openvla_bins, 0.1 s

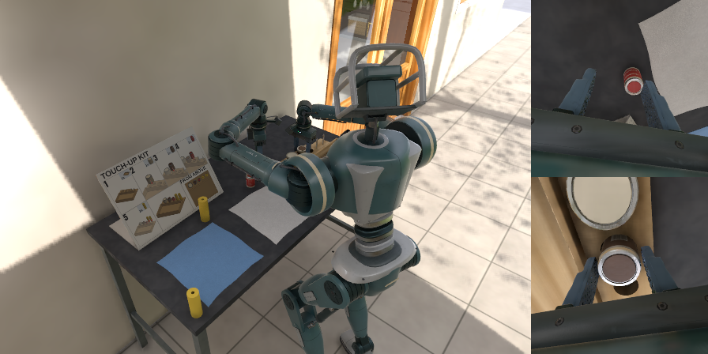R 167 -121 1735, 1 80 60, -78 -37 51, 52. L -27 -100 1582, 1 79 61, 14 60 -79, 57. Base. Camera 1014, -1 -80 -60

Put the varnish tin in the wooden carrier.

128 128 128 128 128 128 133 128 128 128 128 128 128 132 128 128 128
